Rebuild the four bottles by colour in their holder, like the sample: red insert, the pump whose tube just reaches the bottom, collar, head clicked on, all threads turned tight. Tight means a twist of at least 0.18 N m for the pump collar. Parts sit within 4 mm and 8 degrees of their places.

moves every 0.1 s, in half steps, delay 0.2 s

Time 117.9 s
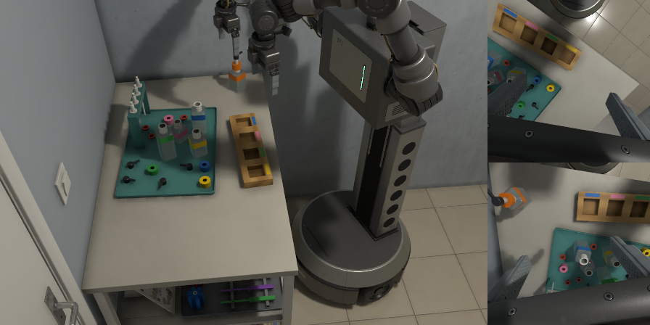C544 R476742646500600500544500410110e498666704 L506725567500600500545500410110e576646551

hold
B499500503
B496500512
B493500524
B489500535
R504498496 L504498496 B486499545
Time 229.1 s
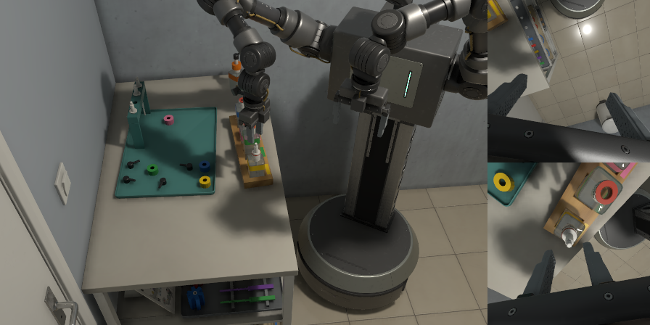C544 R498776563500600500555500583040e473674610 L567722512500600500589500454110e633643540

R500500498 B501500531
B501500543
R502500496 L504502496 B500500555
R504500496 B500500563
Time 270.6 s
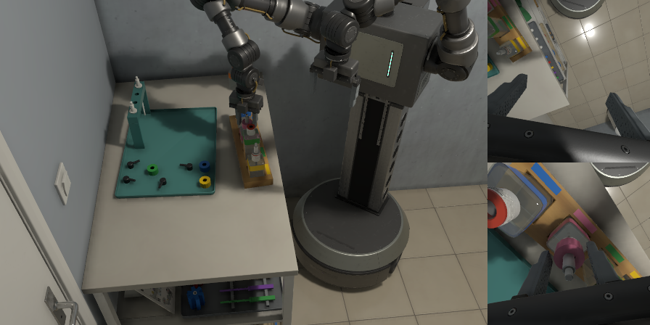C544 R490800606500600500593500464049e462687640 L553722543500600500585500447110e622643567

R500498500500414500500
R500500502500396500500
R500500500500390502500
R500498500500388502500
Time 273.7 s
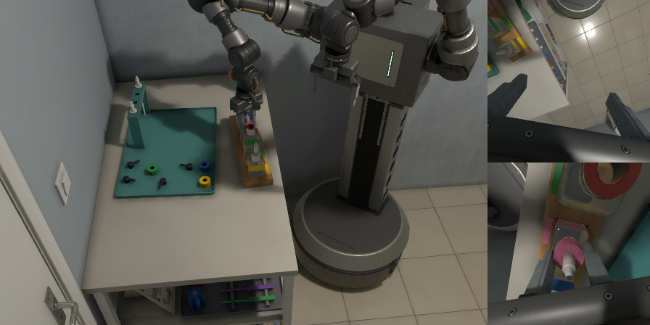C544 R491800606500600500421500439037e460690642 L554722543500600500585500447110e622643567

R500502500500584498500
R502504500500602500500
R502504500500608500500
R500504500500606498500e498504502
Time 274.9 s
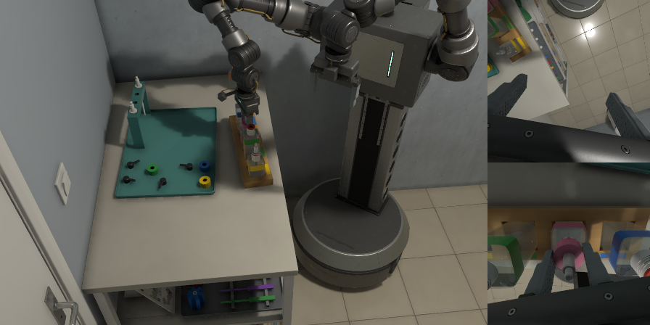C544 R491800606500600500480500598038e461689641 L554722543500600500585500447110e622643567

R500500500500608498506
R500502502500602500500e498502502
R500502502500596500500
R500502502500594500500
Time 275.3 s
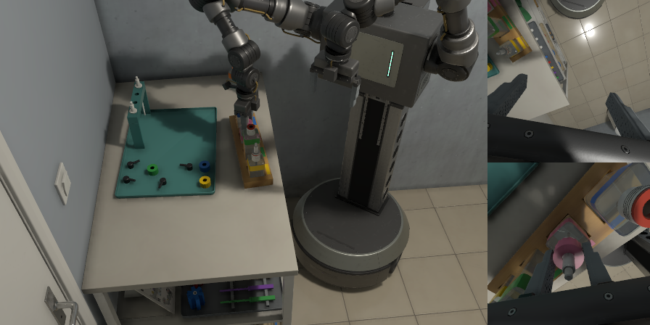C544 R491800606500600500556500583038e461689640 L554722543500600500585500447110e622643567

R500502500500590500500
R502502500500590500500
R500502500500592500500
R500502500500592500500e496506502
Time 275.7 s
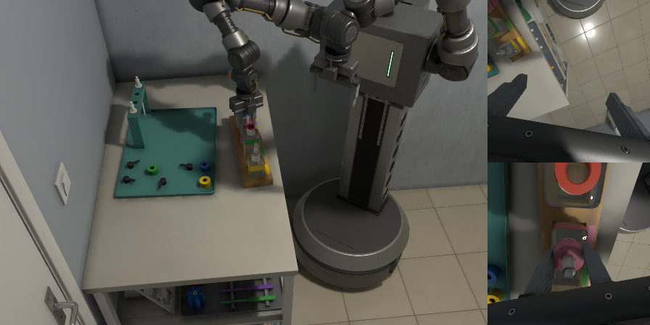C544 R490801606500600500593500537038e461688640 L554722543500600500585500447110e622643567

R500502500500586500500
R500502500498554500500
R500502500
R500502502500504500500
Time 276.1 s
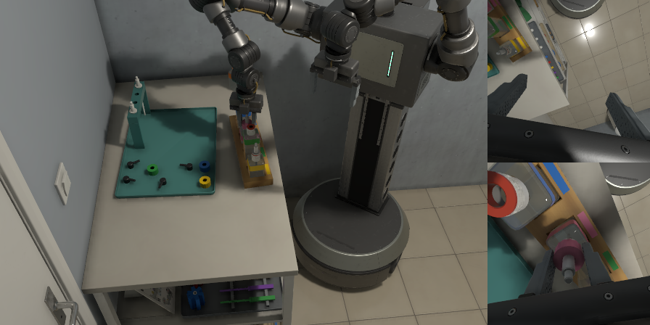C544 R491801606500600500596500472038e461689640 L554722543500600500585500447110e622643567

hold
R500502502502506500500
R500502502500526500500
R500502500500544500500e505492492
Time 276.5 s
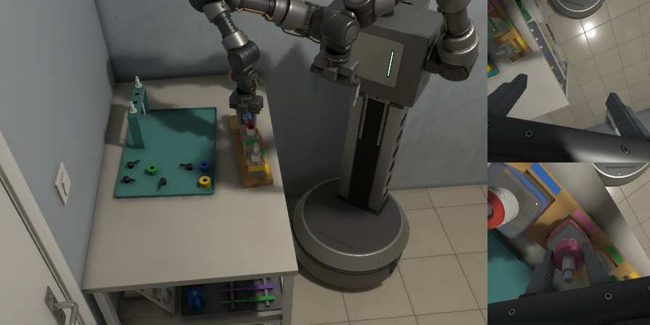C544 R490801606500600500593500464037e461689640 L554722543500600500585500447110e622643567

R500502500500534500500
hold
hold
hold
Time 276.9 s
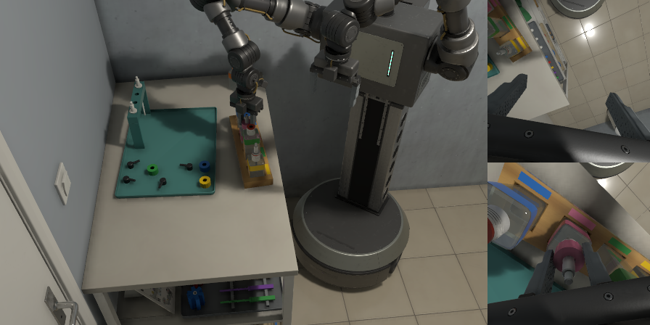C544 R491801606500600500584500445037e462687639 L554722543500600500585500447110e622642567

R500502500500502500512
hold
hold
hold
R500496500e509486495
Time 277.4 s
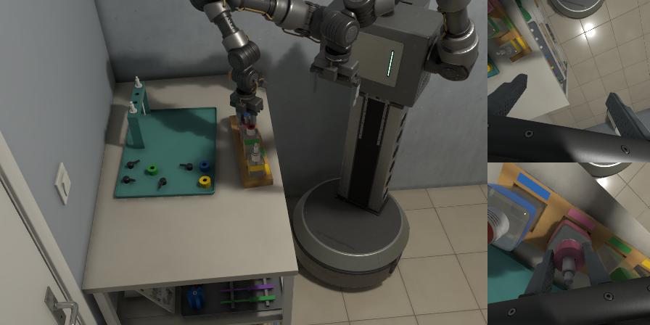C544 R491801606500600500583500445049e462688639 L554722543500600500585500447110e622642567

R502472500e544432482
R500442500e561400494
R500416500e555406530
R500406500e543422555
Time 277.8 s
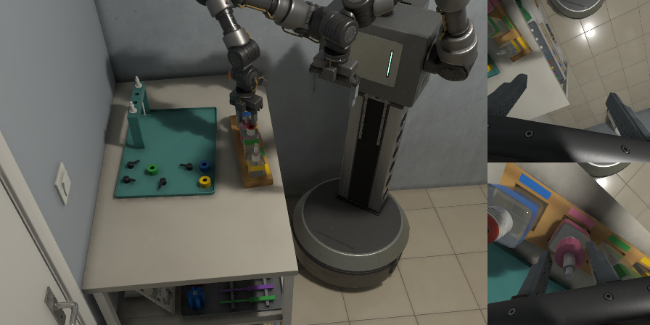C544 R490795606500600500583500444049e469676637 L553722543500600500585500447110e622643567

R498416502
R498436502
R500468500
R500490498
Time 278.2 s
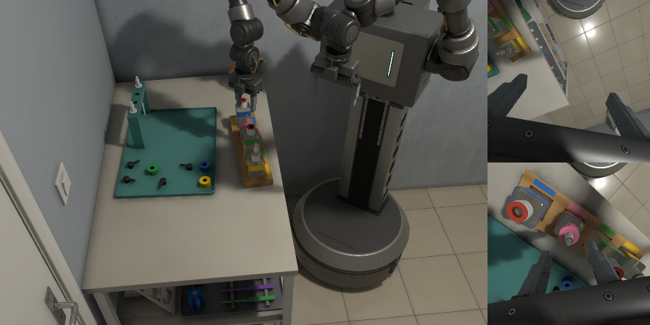C544 R490777607500600499583500444049e477662648 L554722544500600500585500447110e622643567

hold
hold
hold
hold
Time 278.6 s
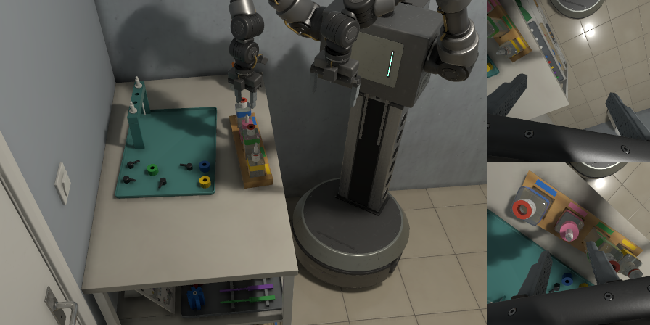C544 R490776606500600500583500444049e478661649 L554722543500600500585500447110e622643567

B504500504
B515500515
B525501526
B527501527
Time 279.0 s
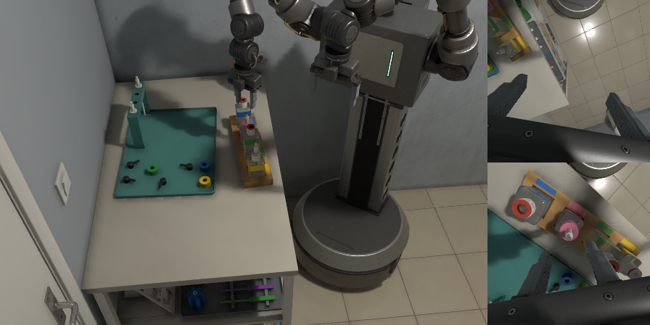C544 R490776603500600499584500446049e476661645 L555722542500600499586500449110e622643565

B517500516
hold
hold
hold
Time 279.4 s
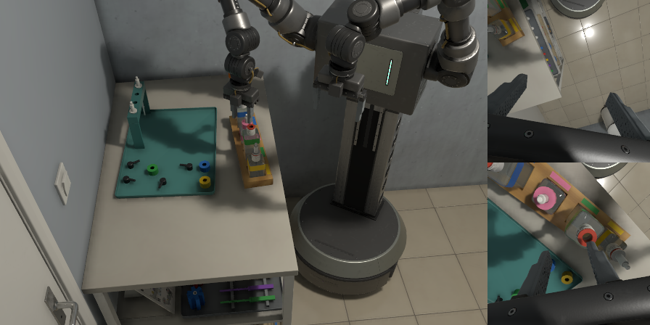C544 R487777586500600501587500450049e473661631 L555724527500600501589500453110e622643559

hold
hold
hold
hold
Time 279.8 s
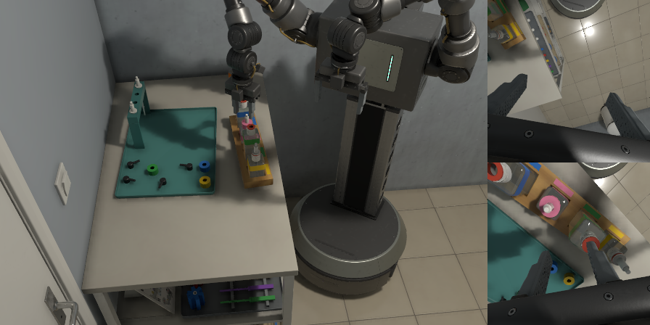C544 R489776591500600499587500450049e473661631 L556721533500600499588500453110e622643559

hold
hold
R497474506500500500480e493500527
R487456505e480508556
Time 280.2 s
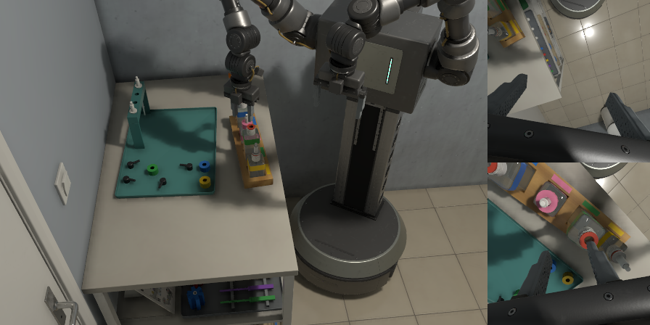C544 R488776590500600500587500450049e473661631 L556722531500600500588500453110e622643559

R460460518500498500500e460530578
R432476537500496500500e451544588
R412486554500496500500e463544591
R401492563500494500500
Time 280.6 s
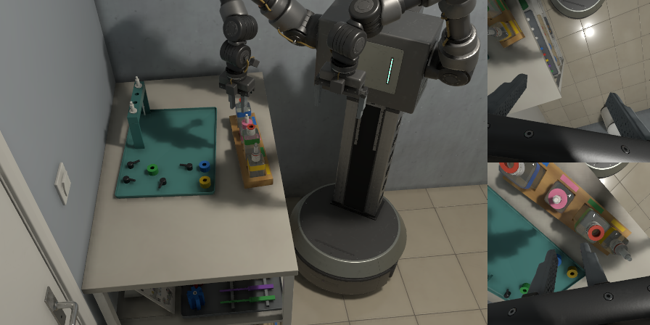C544 R480768593500600499588499452029e465667647 L556722530500600500588500453110e622643559

R397494562502494502500
R398492560502494502500e495520566
R398492558502494502500e500514556
R396492560502494502500
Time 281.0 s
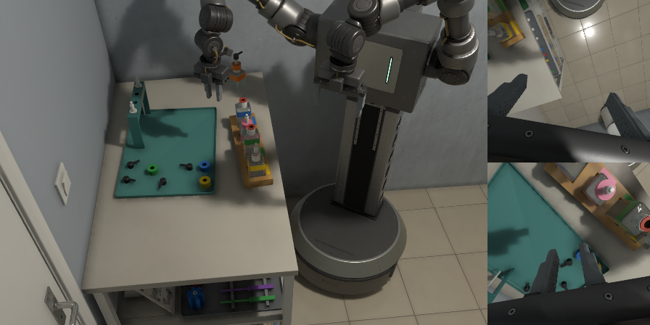C544 R458767607501600499590499455029e461674665 L556722531500600500588500453110e622643559

R395494562502494502500
R395494562502494502500
R395492562502494502500
R393492562502494502500
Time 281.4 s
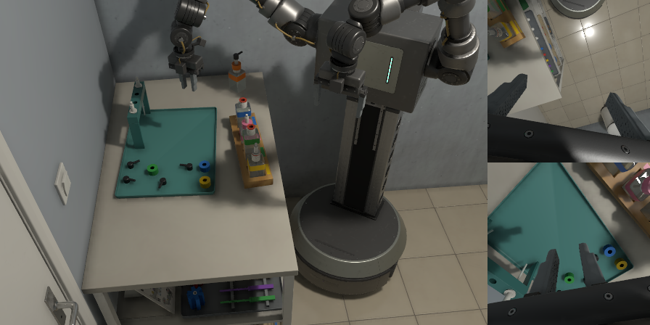C544 R436765619501600499592499460029e461678674 L556722531500600500588500453110e622643559

R396492560502494502500
R394492560502494504500
R393492562502494504500
R395492562502496502500
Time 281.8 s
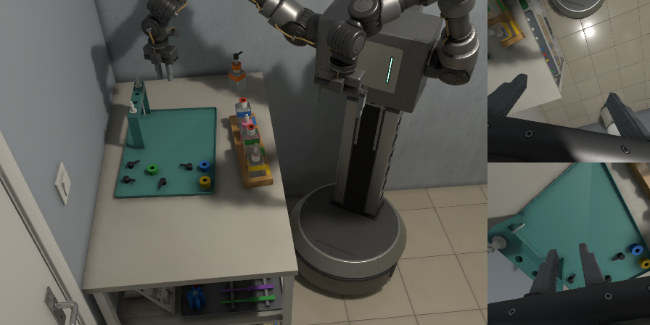C544 R413764632501600499593499464029e460679672 L556722531500600500588500453110e622643559

R402494557502496502500
R413498548502494502500
R441514532
R470526517
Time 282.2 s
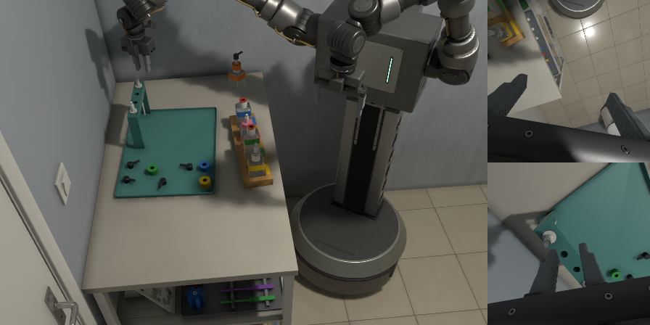C544 R393763644502600499594498467029e455684659 L556722531500600500588500453110e622643559

R487520509
hold
R500498500500500502500
hold
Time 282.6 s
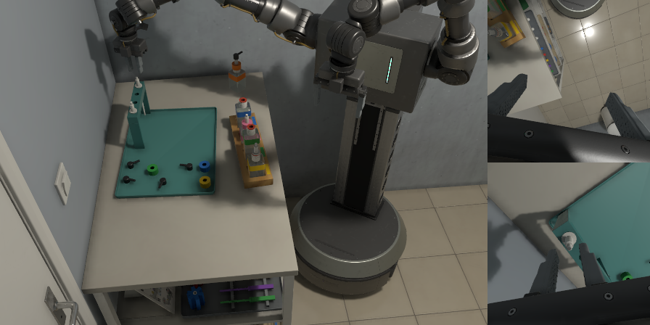C544 R388767647501600500595499468029e453687657 L556722531500600500588500453110e622643559

R500502498
R499518494
R499534492500498500500
R499544494
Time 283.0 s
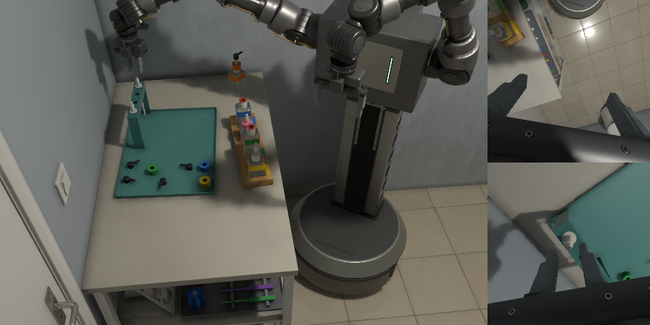C544 R389768646500600500595500468029e453688658 L556722531500600500588500453110e622643559

R498544496
R500542500
R500536500500500502500
R502520500
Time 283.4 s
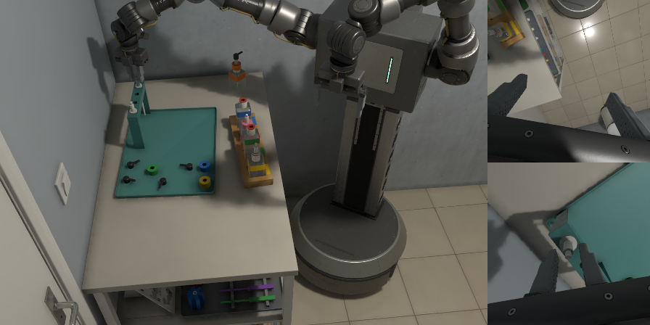C544 R388777645500600500595500469029e451692658 L556722531500600500588500453110e622643559

R502506500
hold
hold
hold
hold
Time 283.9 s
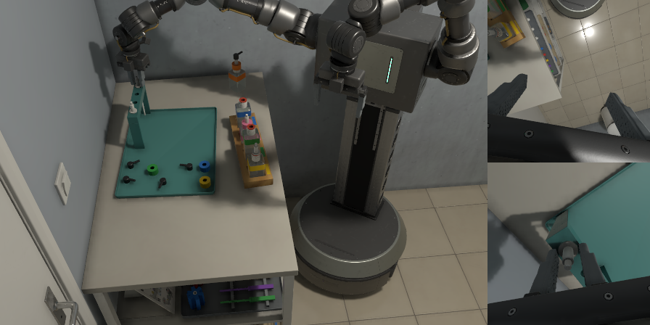C544 R388781645500600500595500469029e450694660 L556722531500600500588500453110e622643559

R498498498
hold
hold
R502500500
hold
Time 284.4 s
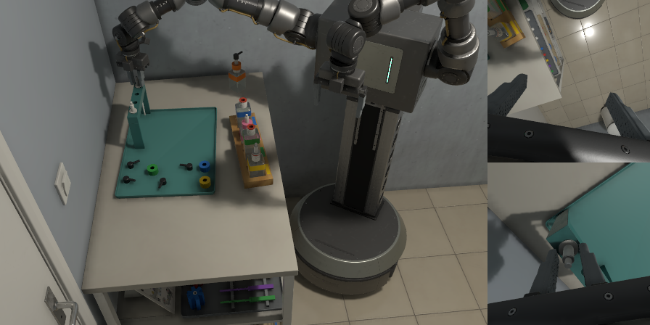C544 R388781645500600500595500469029e450694659 L556722531500600500588500453110e622643559

R502500500500500500480
hold
hold
hold
R500494500
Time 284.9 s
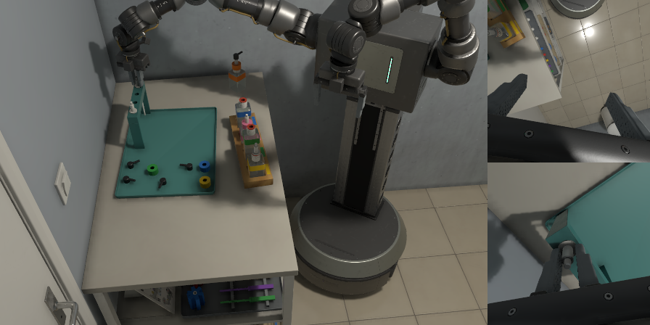C544 R388781645500600500595500469013e450694660 L556722531500600500588500453110e622643559

R500468500
R500436500
R502402500
R502380500
